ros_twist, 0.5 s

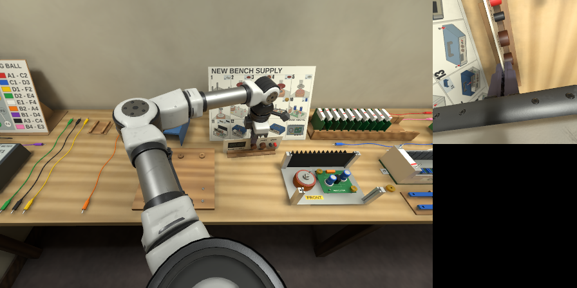R 748 -144 77, 5 1 -100, -99 -10 -5, 2. Base. Head 0 48. Camera 249 0 609, 67 0 -74, 0 -100 0

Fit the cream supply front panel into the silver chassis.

twist: {linear: {x: 0.000, y: 0.000, z: 0.025}, angular: {x: 0.00, y: 0.00, z: 0.00}}
gripper: {position: 0.000}
cmd_vel: {linear: {x: 0.000, y: 0.000}, angular: {z: 0.000}}
head: {pan: 0.00, tilt: 0.00}
